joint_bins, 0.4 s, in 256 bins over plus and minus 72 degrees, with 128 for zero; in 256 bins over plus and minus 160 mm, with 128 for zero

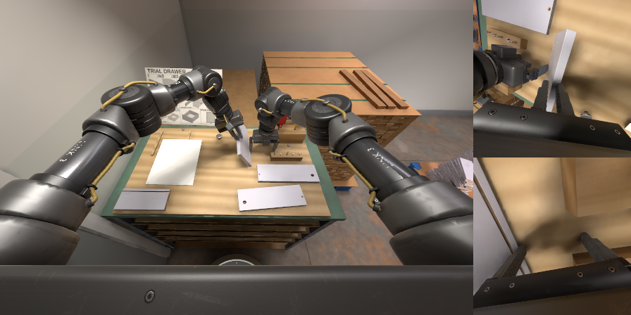R joints 84 -1 -114 38 -69 14 130, 652 -131 906, 0 0 -100, 4 -100 0, 109. L joints 86 3 -90 50 -68 12 142, 646 -7 1006, 3 -40 -91, -4 91 -40, 16. Torso joints 828. Base. Head 0 52. Camera 124 0 1517, 62 0 -79, 0 -100 0

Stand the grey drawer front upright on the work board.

128 129 128 129 128 127 128 255 128 125 130 125 129 130 128 36 128 128 128 128 128 128
